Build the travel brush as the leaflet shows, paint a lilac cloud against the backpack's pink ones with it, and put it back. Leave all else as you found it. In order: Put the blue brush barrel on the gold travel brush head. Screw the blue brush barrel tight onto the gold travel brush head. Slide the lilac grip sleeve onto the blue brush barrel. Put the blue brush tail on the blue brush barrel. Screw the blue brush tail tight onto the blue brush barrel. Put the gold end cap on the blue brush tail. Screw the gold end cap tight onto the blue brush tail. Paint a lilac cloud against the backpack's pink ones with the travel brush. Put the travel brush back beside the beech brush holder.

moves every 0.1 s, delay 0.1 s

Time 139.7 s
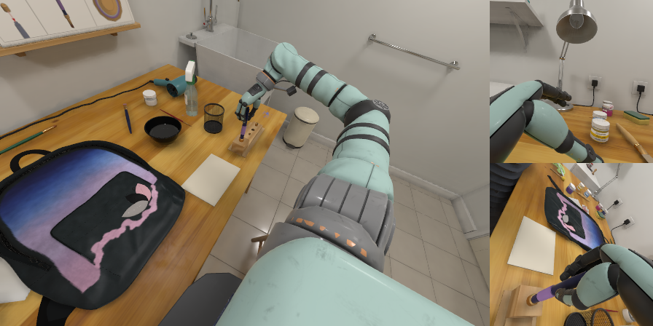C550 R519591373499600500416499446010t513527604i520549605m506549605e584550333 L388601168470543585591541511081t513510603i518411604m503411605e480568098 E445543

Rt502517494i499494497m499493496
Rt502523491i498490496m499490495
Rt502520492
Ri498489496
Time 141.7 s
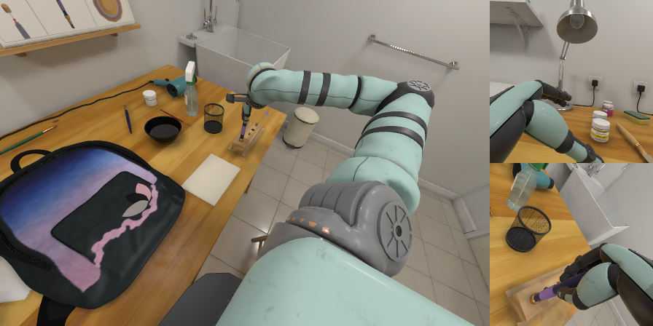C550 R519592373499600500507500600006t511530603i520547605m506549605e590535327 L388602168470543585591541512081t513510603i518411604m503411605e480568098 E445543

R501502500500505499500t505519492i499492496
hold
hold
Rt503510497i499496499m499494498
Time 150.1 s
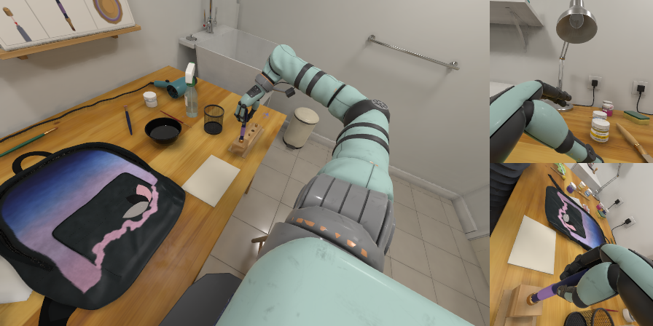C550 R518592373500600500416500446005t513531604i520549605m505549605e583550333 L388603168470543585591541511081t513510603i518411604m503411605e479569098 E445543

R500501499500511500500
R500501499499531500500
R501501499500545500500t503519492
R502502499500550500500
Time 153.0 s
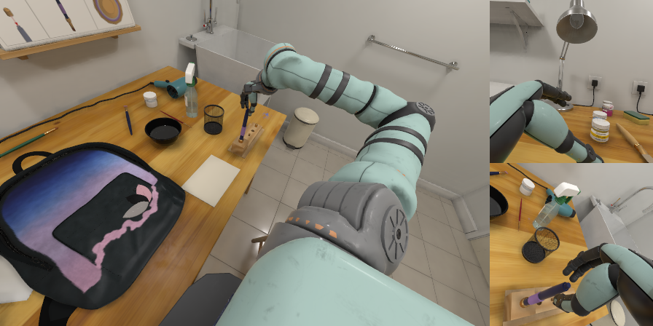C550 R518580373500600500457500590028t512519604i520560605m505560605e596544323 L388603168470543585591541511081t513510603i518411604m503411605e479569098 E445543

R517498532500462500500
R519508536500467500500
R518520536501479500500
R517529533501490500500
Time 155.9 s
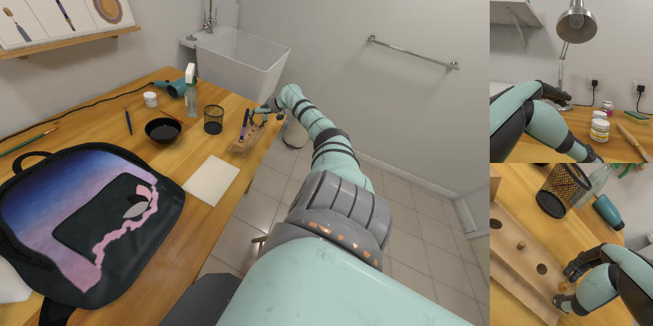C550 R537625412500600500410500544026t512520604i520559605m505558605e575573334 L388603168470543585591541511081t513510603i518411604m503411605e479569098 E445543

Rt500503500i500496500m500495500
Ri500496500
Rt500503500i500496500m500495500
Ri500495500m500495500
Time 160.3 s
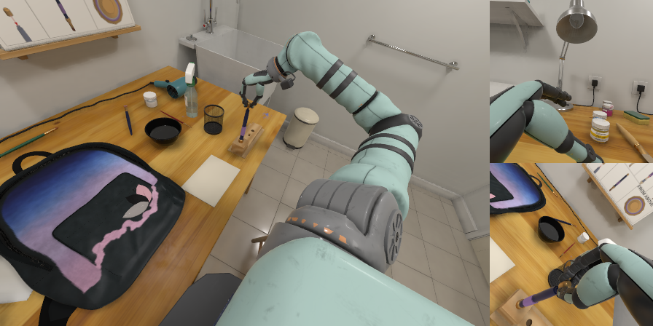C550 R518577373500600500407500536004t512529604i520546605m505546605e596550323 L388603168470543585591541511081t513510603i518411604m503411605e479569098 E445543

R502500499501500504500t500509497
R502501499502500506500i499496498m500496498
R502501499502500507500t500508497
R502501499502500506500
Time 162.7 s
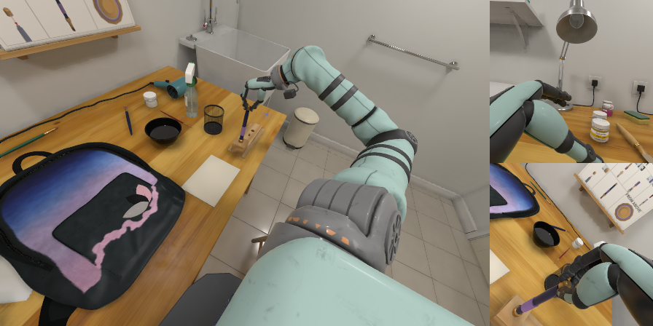C550 R519579374489599503407489536004t513530604i520546605m505546605e598558320 L388603168470543585591541511081t513510603i518411604m503411605e479569098 E445543

Rt501511497
R501499499
hold
Rt500509497i499494498
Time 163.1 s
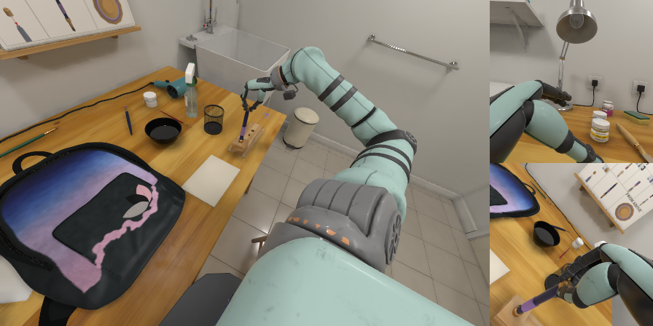C550 R519580374489599503407489536004t513530604i520547605m505546605e598558320 L388603168470543585591541511081t513510603i518411604m503411605e479569098 E445543

Rt500506498i499496498m500497498
Rt500502499i500499499m500499499
Rt500499500i500501500m500501500
Rt500499500i500502500m500501500
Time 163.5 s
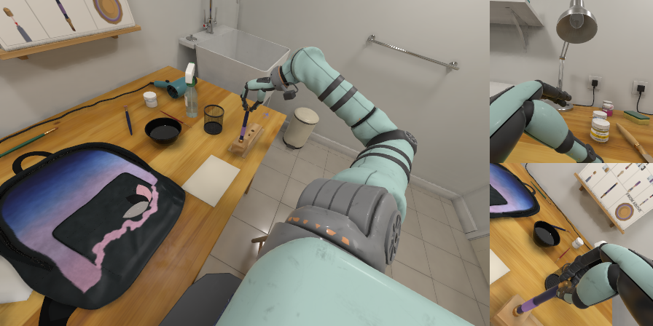C550 R519580374489599503407489536005t512529604i520547605m505546604e598558320 L388603168470543585591541511081t513510603i518411604m503411605e479569098 E445543

Rt500498500i500502500m500502500
Rt500498500i500502500m500503500
Rt500494500i500507500m500508500
Rt500494500i500508500m500509500
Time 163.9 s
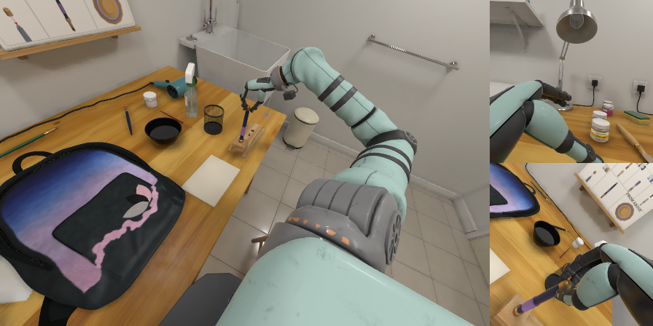C550 R519580374489599503407489536009t512527604i520549605m505548605e598558320 L388603168470543585591541511081t513510603i518411604m503411605e479569098 E445543

Rt500496500
hold
hold
hold
R500500499501497499500
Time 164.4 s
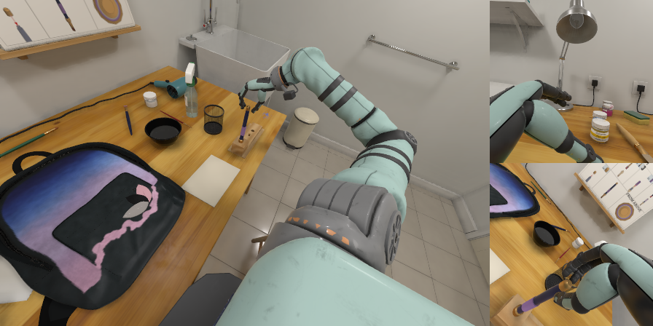C550 R519580374489599503407489536022t512522604i520557605m505557605e598558320 L388603168470543585591541511081t513510603i518411604m503411605e479569098 E445543

R499505499500483495500
R499511499500469491500
R498513500501463490500
R498514500502462489500
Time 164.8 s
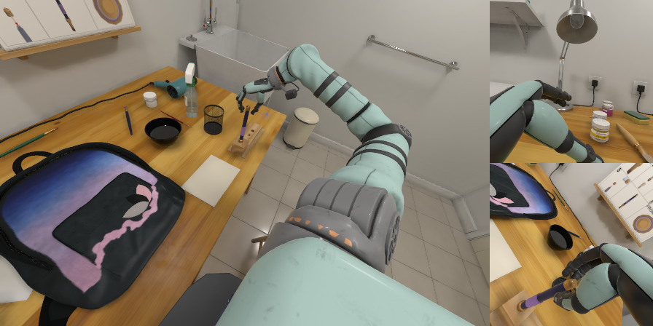C550 R518583373496600501401496512023t512522604i520557605m505557605e595556324 L388603168470543585591541511081t513510603i518411604m503411605e479569098 E445543

R499514498504462489500
R500513497506462491500
R500513498504462495500
R501513499502462498500
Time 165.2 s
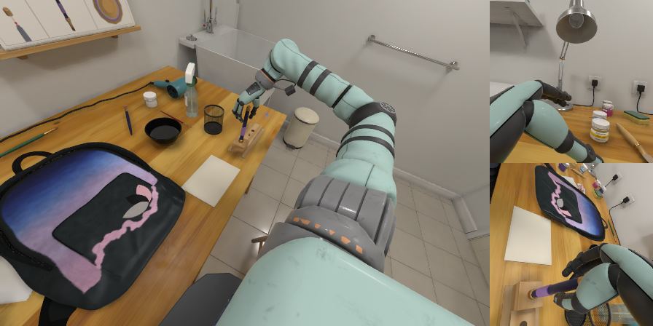C550 R518590373509599509412512454023t512522604i520557605m505557605e585550332 L388603168470543585591541511081t513510603i518411604m503411605e479569098 E445543

R501513499501462499500
R501513499501465500500
R501511499500479500500
R501508499500493500500
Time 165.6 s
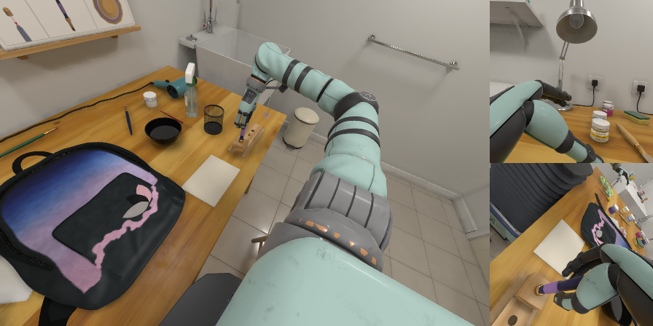C550 R518596373505599514446515417023t512522604i520557605m505557605e576550338 L388603168470543585591541511081t513510603i518411604m503411605e479569098 E445543

R501507499
R501509499
R501511500
R502513501t501500500
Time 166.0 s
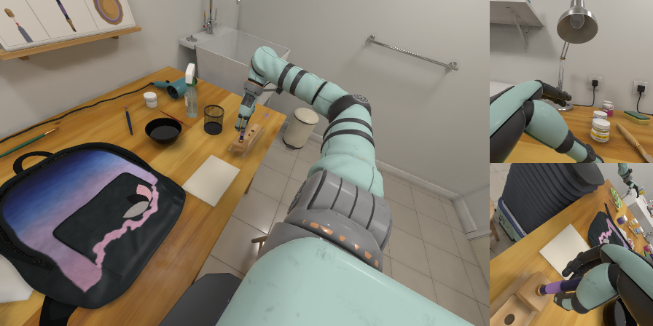C550 R518599374503599515457515411023t512522604i520557605m505557605e575552339 L388603168470543585591541512081t513510603i518411604m503411605e479569099 E445543

R503515502
R503516503m501500501
R503516503t500500501
hold
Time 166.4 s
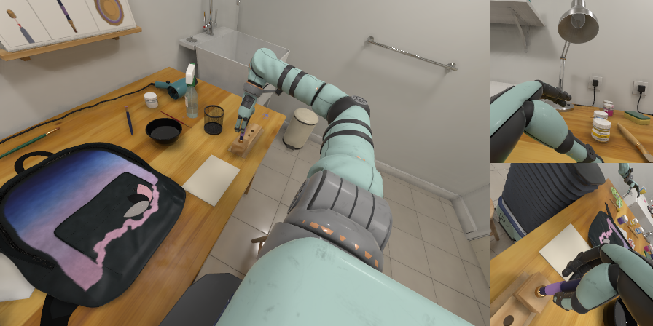C549 R518600374502599516457515411023t513522604i520557605m505557605e575553340 L388603169470543585591541512081t513510603i518411604m503411605e479569100 E445543

hold
R502516503
hold
R502515503t499502499
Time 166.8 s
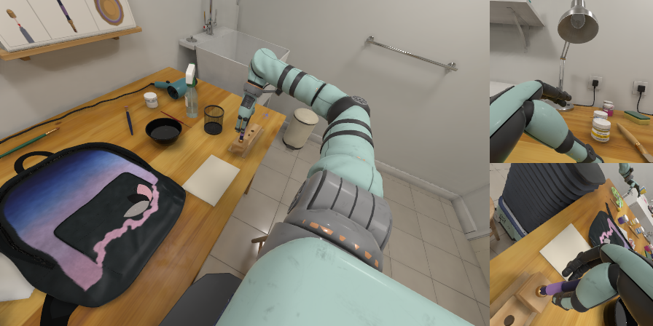C550 R518600374502599516457515411024t513520605i520557605m506557606e575553340 L388603169470543585591541512081t513510603i518411604m503411605e480569100 E445543

Rt499503499i500496500m500494499
hold
R502514503t499501500i500496500m500495500
Ri500496500m500496500
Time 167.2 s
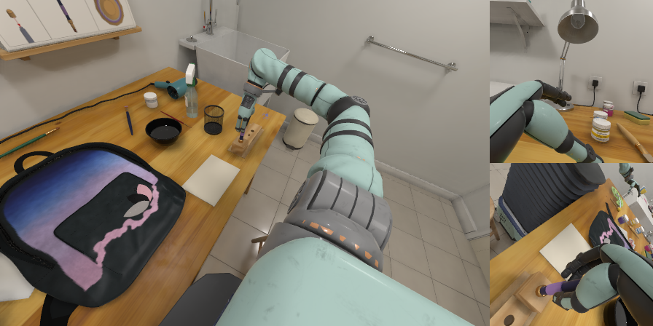C550 R518600374503599516457516411019t514522605i520554605m506552605e575553340 L388603169470543585591541512081t513510603i518411604m503411605e480569100 E445543

Ri500496500m500496500
Ri500496500m500496500
Rt499504499i499500500m499500500
Rt500513497i499497499m499497498
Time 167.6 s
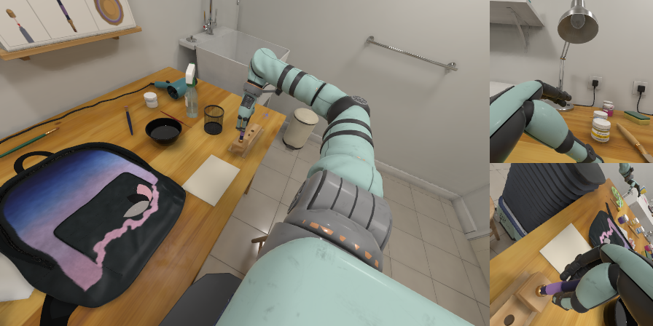C550 R518600374503599516457516411016t514521605i520550605m506548605e575553340 L388603169470543585591541512081t513510603i518411604m503411605e480569099 E445543

Rt501521493i498493497m499493496
Rt502526490i498489496m499490495
hold
R502514502
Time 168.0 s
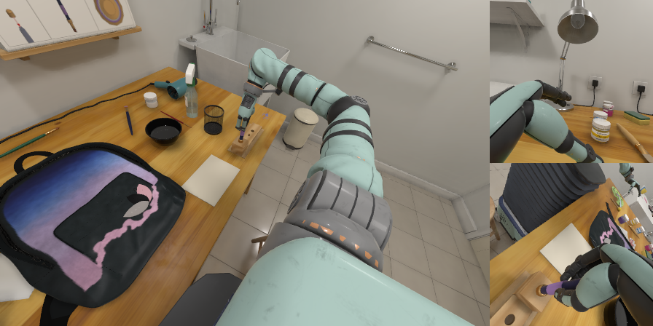C550 R518600374503599516457516411008t515526604i519547604m504547604e575553340 L388603169470543585591541512081t513510603i518411604m503411605e479569099 E445543

hold
Ri499492496
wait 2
R501514502499514500500
R501514502499536500500
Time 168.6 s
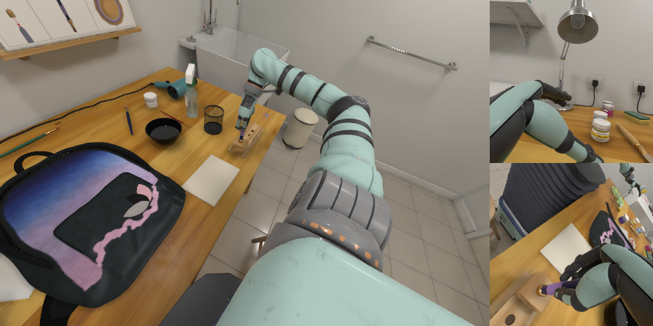C550 R518600374503599516457516411007t515527604i520547604m504546604e575553340 L388603169470543585591541512081t513510603i518411604m503411605e479569099 E445543

R502513502498550500500
R502513503498555501500
R502513503499556501500
R503513503499556501500
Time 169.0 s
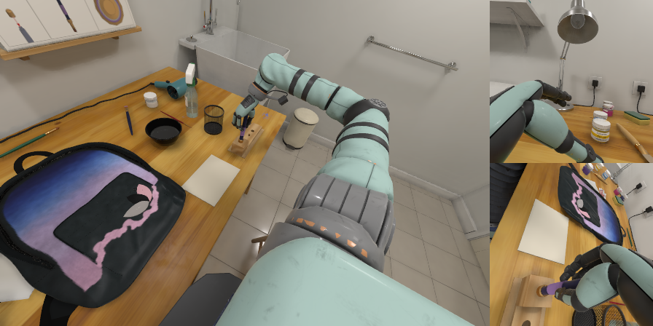C550 R517600374512599511412516456007t514527604i520546603m504545603e584550334 L388603169470543585591541512081t513510603i518411604m503411605e479569099 E445543

R503513503499557501500
R503513502499556501500
R503513502499556501500
R503513502499556502500
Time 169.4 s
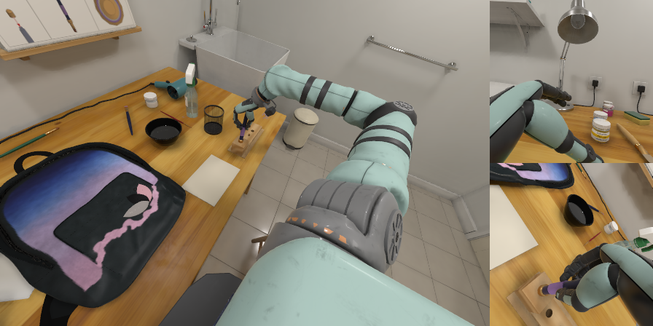C550 R518600375516599499408516537007t513527603i520546603m504546604e592545328 L388603169470543585591541512081t513510603i518411604m503411605e479569099 E445543

R503513501499556502500
R502513501499556501500
R502513502500556501500
R502513501500556501500
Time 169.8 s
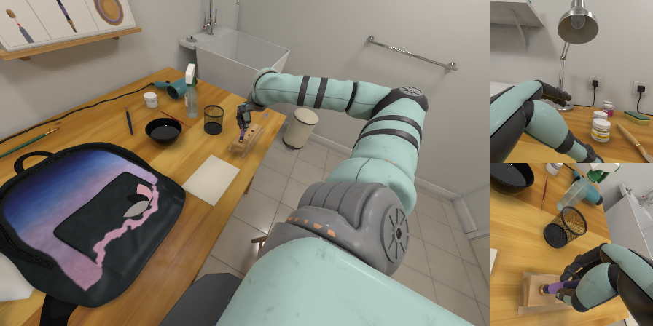C550 R518600375509599487466515593007t513527603i520546603m503547604e588538330 L388603169470543585590541512081t513510603i518411604m503411605e479569100 E445543

R502513501500544501500
R501513501500522500500
hold
hold
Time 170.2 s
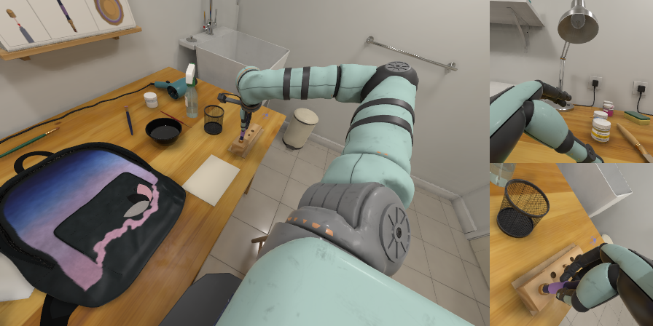C550 R518600375501599485522515596007t512527603i520546603m503547604e579531334 L388603169470543585591541512081t513510603i518411604m503411605e480569100 E445543

hold
R500510501t502517494i499495498m501493497
R500508501t501506498i499498499m500498499
R501504501t500499500i500501500m500501500
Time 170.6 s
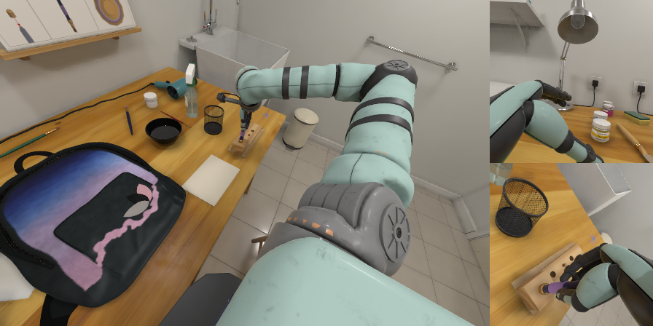C550 R518600375501599484524515596007t512527603i520546603m504547604e579530334 L388603169470543585591541512081t513510603i518411604m503411605e480569099 E445543

R501498501t500499500
R500492501t500499500i500502500m500503500
R500487500t500499499i500503500m500503500
R500489498t500496500i500507501m500508501
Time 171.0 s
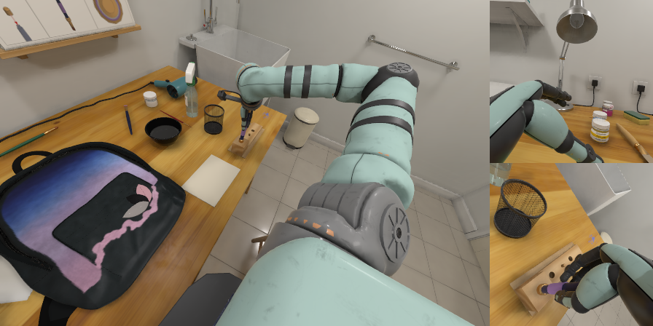C550 R519598374501599484525515596011t512524604i520547603m504548604e580531332 L388602168470543585591541511081t513510603i518411604m503411605e480568098 E445543

Rt500490500i501513502m500513501
Rt500491501i500512502m501512501
Rt500494501i500509501
Ri500505500m502504500
